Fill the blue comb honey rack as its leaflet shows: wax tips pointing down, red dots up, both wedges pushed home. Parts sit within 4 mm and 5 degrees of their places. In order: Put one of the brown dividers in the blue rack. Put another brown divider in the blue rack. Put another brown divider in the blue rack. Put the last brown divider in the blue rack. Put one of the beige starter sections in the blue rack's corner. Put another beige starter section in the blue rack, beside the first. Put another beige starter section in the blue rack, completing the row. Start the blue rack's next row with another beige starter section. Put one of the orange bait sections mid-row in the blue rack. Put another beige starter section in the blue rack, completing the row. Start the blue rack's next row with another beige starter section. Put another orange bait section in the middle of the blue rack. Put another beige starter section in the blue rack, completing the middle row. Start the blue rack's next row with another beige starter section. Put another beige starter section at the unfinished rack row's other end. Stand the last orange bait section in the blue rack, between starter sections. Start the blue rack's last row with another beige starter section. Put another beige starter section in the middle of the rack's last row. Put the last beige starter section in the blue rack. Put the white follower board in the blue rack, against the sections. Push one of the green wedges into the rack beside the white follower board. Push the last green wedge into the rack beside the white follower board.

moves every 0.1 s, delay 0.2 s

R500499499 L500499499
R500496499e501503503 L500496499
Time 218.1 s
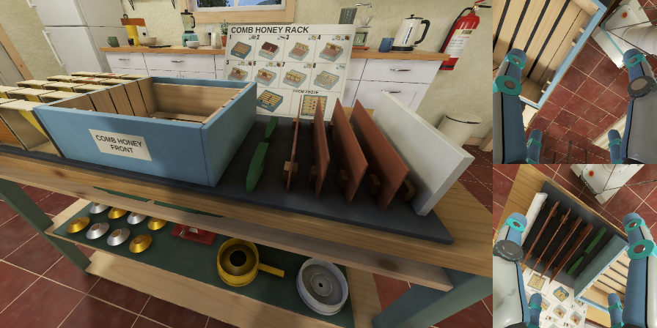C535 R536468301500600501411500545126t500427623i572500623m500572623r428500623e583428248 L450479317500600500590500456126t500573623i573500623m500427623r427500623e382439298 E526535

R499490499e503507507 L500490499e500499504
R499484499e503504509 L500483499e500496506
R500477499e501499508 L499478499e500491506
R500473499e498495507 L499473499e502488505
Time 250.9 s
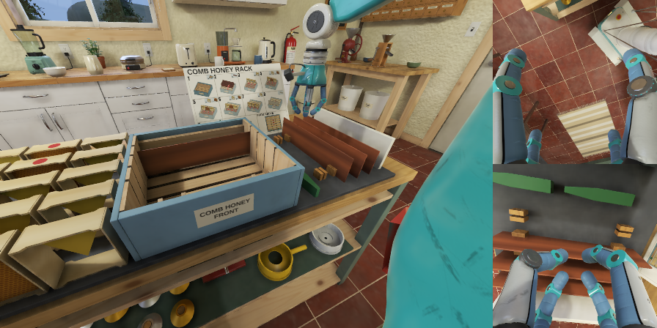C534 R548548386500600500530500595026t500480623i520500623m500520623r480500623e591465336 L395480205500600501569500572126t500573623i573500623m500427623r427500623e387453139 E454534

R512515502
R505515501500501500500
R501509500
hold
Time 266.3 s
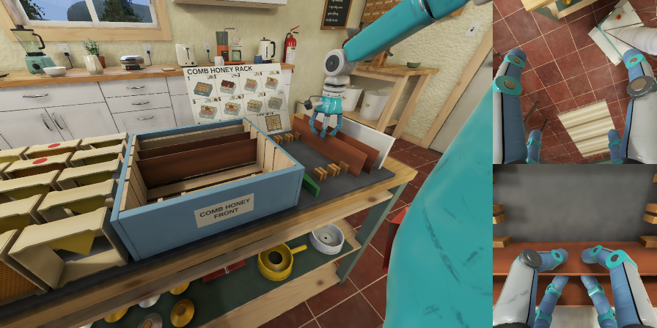C534 R566570392500600500538500592026t500480623i520500623m500520623r480500623e590477337 L395480205500600501569500572126t500573623i573500623m500427623r427500623e387453139 E454534

Rt500506500i495500500
Ri495500500m500494500r506500500
Rt500506500i494500500m500494500r506500500
Rt500506500i495500500m500494500r506500500
Ri494500500m500494500r506500500
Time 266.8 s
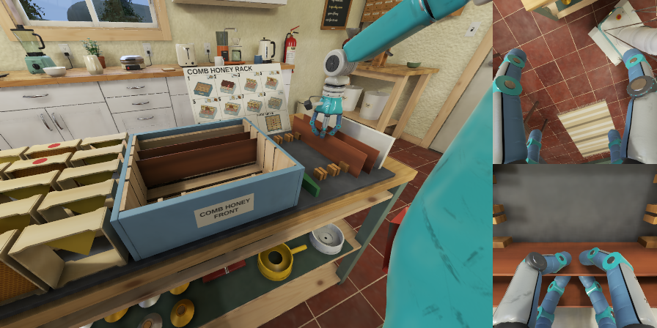C534 R566570392500600500538500593015t500486623i515500623m500515624r485500624e590477337 L395480205500600501569500572126t500573623i573500623m500427623r427500623e387453139 E454534

Rt500506500i494500500m500494500r506500500
Rt500501499i494500499m500493499r506500499
Ri496500499m500498499r501500499
Rt500511493i485500491m500484490r516500490
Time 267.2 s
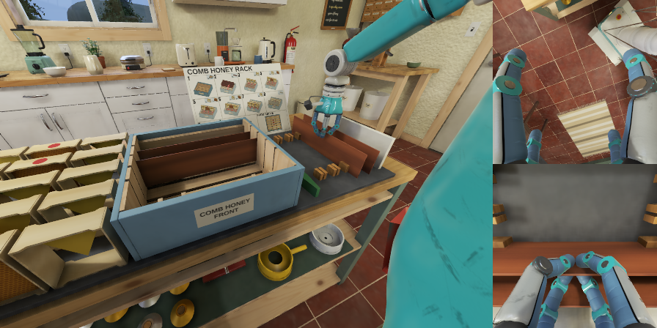C534 R566570392500600500538500592006t500490624i510500624m500510625r490500625e591477337 L395480205500600501569500572126t500573623i573500623m500427623r427500623e387453139 E454534

Rt500521487i473500480m500472479r528500479
Rt500527481i466500469m500465469r535500469
R500497500t500525481
R500490500
R500481500i468500471
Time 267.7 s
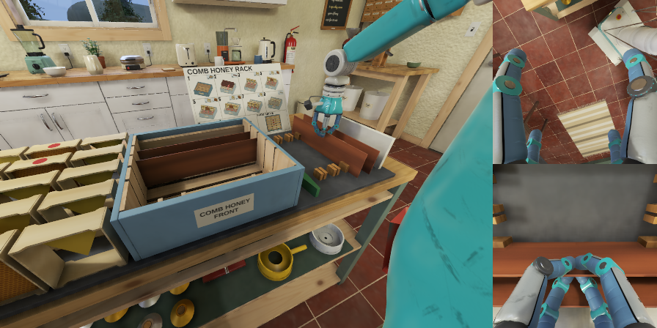C534 R566570392500600500538500593001t500493622i507500623m500507623r493500623e590477337 L395480205500600501569500572126t500573623i573500623m500427623r427500623e387453139 E454534

R500467499
R500454499
R501448500
R500448500
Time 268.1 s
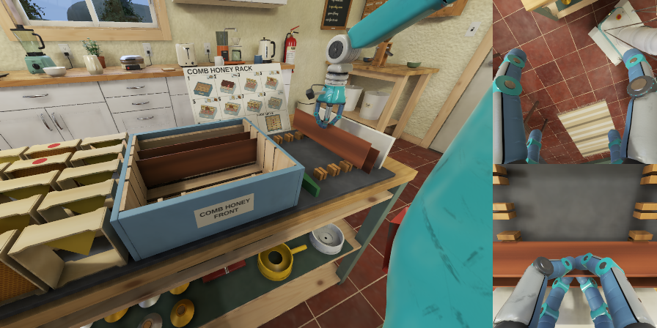C534 R566557392500600500538500592001t500493622i507500623m500507623r493500623e594469335 L395480205500600501569500572126t500573623i573500623m500427623r427500623e387453139 E454534

R496452497
R492458495
R486472492500494500500
R480486489500487500500
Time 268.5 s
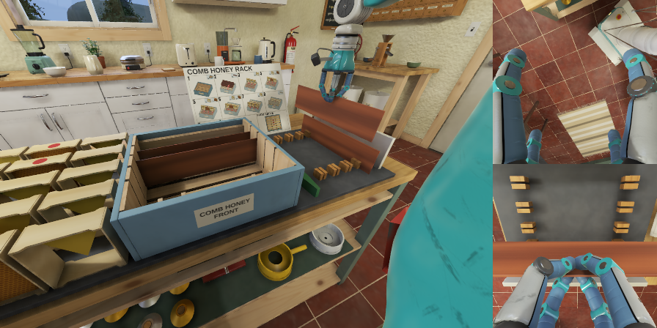C534 R564536391500600500538500592001t500493622i507500623m500507623r493500623e598460331 L395480205500600501569500572126t500573623i573500623m500427623r427500623e387453139 E454534

R473495485499484500500
R467498482499483499500
R464499481500482499500e491501506
R464499480500482500500e490500506
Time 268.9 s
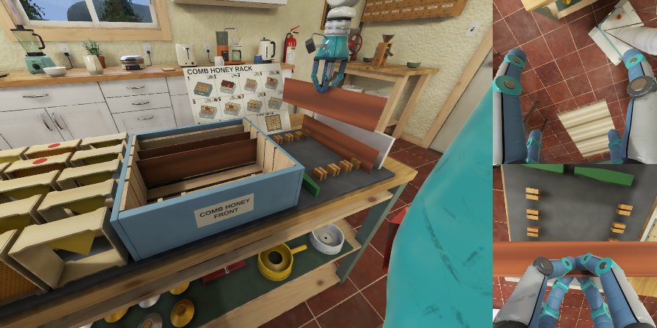C534 R553533385501600500516500599001t500493622i507500623m500507623r493500623e597459332 L395480205500600501569500572126t500573623i573500623m500427623r427500623e387453139 E454534

R464499480499482500500
R465499480499482500500
R464498480500482500500
R465498480500482500500
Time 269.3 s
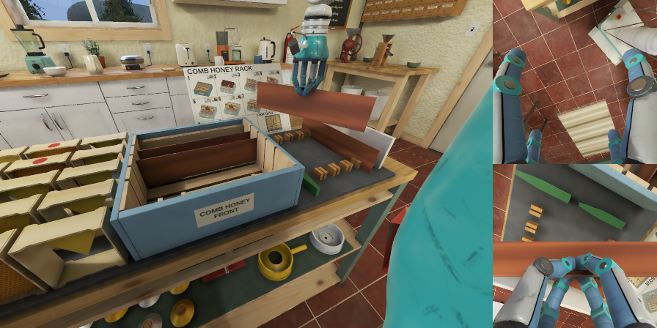C534 R536533376501600499488501599001t500493622i507500623m500507623r493500623e591460335 L395480205500600501569500572126t500573623i573500623m500427623r427500623e387453139 E454534

R465498480500482500500
R465499480500482500500t500523482i467500470r533500471
R465499480499483500500
R464498481500483500500
